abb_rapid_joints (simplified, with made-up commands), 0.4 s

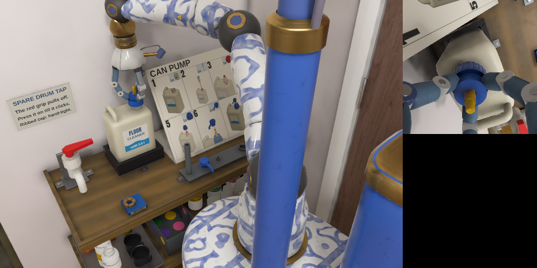R joints -144 -57 -104 69 127 -91 89, 604 -8 227, -2 0 -100, -50 87 1, 28, tips 0 -21 146, 19 12 147, -19 11 147. Torso joints 521. Base. Camera -275 437 781, 64 -50 -59, -63 -77 -3
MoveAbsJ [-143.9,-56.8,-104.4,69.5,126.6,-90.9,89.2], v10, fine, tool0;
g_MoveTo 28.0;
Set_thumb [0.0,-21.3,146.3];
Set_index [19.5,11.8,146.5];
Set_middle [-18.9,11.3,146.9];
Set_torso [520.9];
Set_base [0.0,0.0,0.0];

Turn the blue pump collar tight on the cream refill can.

MoveAbsJ [-145.6,-53.1,-111.8,69.0,132.9,-88.3,131.4], v80, fine, tool0;
g_MoveTo 13.6;
Set_thumb [0.0,-1.6,136.6];
Set_index [-4.8,-2.6,131.5];
Set_middle [7.1,-2.7,131.9];
